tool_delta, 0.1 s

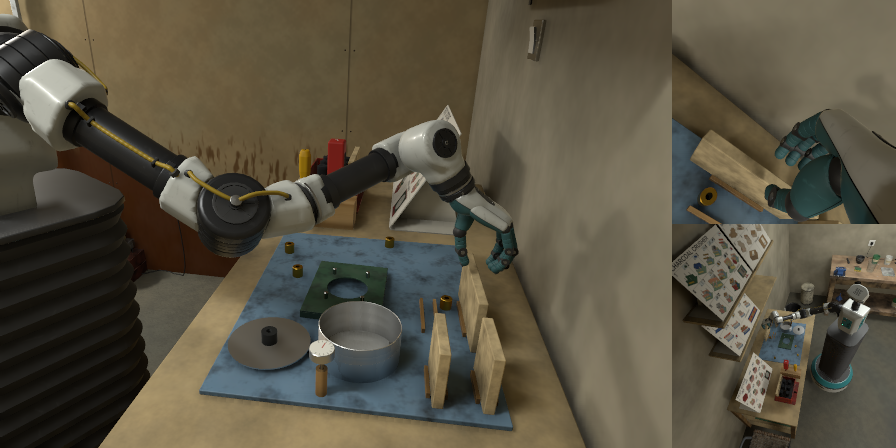R 254 369 715, 0 100 0, 100 0 -6, 29, tips 15 25 125, 21 69 126, 4 69 125, -13 70 122, -28 71 109. Base. Camera 505, 1 40 92, 100 -3 0

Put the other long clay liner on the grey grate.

R499500501500500500500t500500500i500500500m500500500r500500500l500500500 B500500500
